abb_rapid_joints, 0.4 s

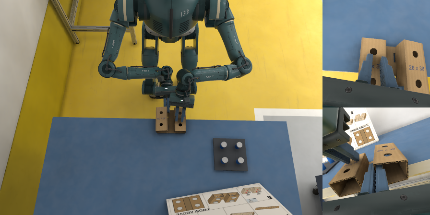R joints 64 20 -99 111 -29 -93 -76, 514 -15 30, 100 3 0, 3 -99 -12, 2. L joints 72 23 -69 102 38 -87 -118, 566 44 54, 66 -8 -74, -12 -99 0, 16. Torso joints 298. Base. Camera 956 -18 1162, -37 -2 -93, -2 100 -2
T_ROB_R: MoveAbsJ [63.8,20.2,-99.5,111.2,-29.1,-93.3,-75.9], vmax, fine, tool0;
T_ROB_R: g_MoveTo 2.2;
T_ROB_L: MoveAbsJ [72.0,23.2,-69.3,102.2,38.1,-87.5,-118.0], vmax, fine, tool0;
T_ROB_L: g_MoveTo 15.7;
Set_torso [297.9];
Set_base [0.0,0.0,0.0];

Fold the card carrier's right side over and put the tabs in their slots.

T_ROB_R: MoveAbsJ [64.5,19.6,-101.4,110.3,-29.2,-92.8,-79.3], vmax, fine, tool0;
T_ROB_R: g_MoveTo 0.0;
T_ROB_L: MoveAbsJ [71.7,23.1,-69.5,101.6,38.2,-87.1,-118.2], vmax, fine, tool0;
T_ROB_L: g_MoveTo 16.1;
